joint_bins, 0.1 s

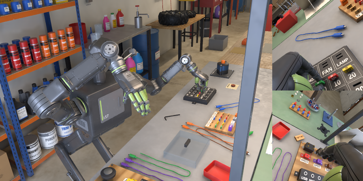R joints 136 38 -84 96 -81 101 -120, 420 -141 1185, 0 0 -100, 100 0 0, 96, tips 15 -12 123, 21 106 124, 4 106 125, -13 107 122, -28 104 102. L joints -29 53 79 108 69 -97 -8, 245 618 904, 4 1 -100, -96 -29 -4, 0, tips 14 -39 123, 16 -58 126, 7 -45 63, -10 -43 56, -22 -42 51. Torso joints 288. Base. Camera 1055 -759 1676, -64 63 -44, 72 69 -5

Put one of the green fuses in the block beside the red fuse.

128 128 128 128 128 128 128 255 128 128 128 128 128 128 128 128 128 128 128 128 128 128 128 128 129 129 128 128 127 128 3 128 128 128 128 128 128 128 128 128 128 128 128 128 128 128 128 128 128 128
